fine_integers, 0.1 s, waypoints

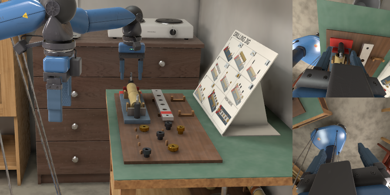R 244 -233 948, 0 0 -100, 0 -100 0, 94. L 366 478 832, 0 0 -100, 100 7 0, 56. Base. Camera 445 -1202 1295, -1 95 -31, 100 2 4
24409,-23313,94793,31411,-1,-5,9400,36554,47830,83206,21370,22972,19,5564,0,0,0

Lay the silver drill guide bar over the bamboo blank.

24394,-23334,94842,31415,0,-1,9400,36539,47825,86585,21366,22972,-10,5564,-15,9,4
